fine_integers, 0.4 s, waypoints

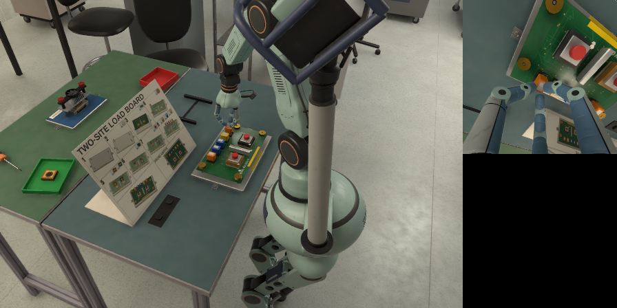R 259 -259 94, 0 0 -100, 19 98 0, 14, tips 0 -15 146, 13 8 146, -13 8 146. Base. Camera 11 847 987, 15 -71 -68, -98 -22 1
25912,-25940,9357,2940,31245,51,1436,0,-1511,14613,1293,754,14650,-1331,788,14648,0,0,0

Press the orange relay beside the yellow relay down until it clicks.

25904,-25950,9347,2939,31244,51,150,0,-884,14613,677,337,14659,-709,430,14656,-15,-15,0
